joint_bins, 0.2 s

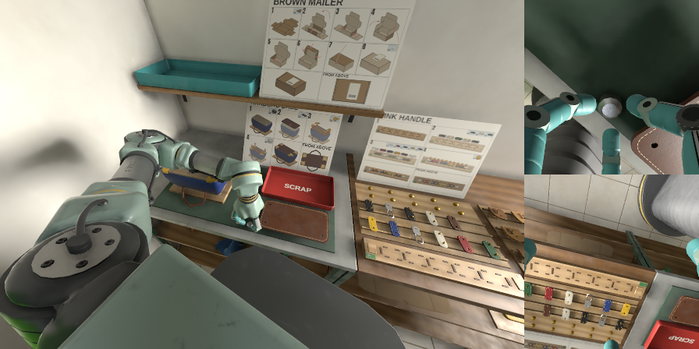R joints 112 72 -81 126 -120 141 95, 330 -348 1117, 0 0 -100, 0 100 0, 142, tips 0 -82 147, 71 41 147, -71 41 147. L joints 68 55 -90 134 -144 104 50, 339 233 838, 0 0 -100, 100 6 0, 33, tips 0 24 146, 21 -13 146, -21 -13 146. Torso joints 369. Base. Camera 94 40 1404, 59 35 -72, 50 -86 0

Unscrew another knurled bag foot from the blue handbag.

128 128 128 128 128 128 128 255 128 128 128 128 128 128 128 128 128 150 130 137 137 149 144 114 64 128 128 128 128 128 128 128 128 128 128 128 128 128
